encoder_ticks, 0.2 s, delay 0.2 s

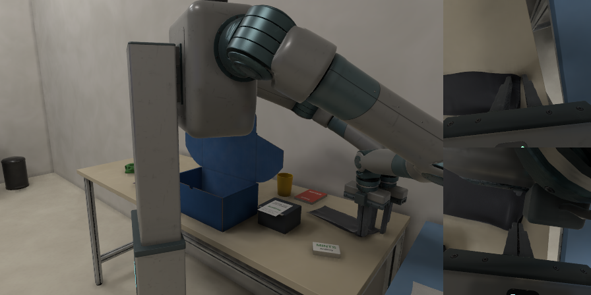R joints 59 23 -94 92 55 -70 56, 562 -55 24, 10 8 -99, 34 -94 -4, 2. L joints 72 -3 -116 51 90 -62 -101, 650 -34 13, -2 4 -100, 34 -94 -4, 27. Torso joints 877. Base. Camera -181 -764 528, 31 92 -23, 95 -32 0
2717,2309,980,3099,2674,1246,2680,2,2862,2011,731,2627,3068,1345,896,27,877,0,0,2048

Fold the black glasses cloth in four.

2717,2310,980,3099,2675,1246,2679,2,2858,2012,730,2625,3066,1346,894,21,877,0,0,2048
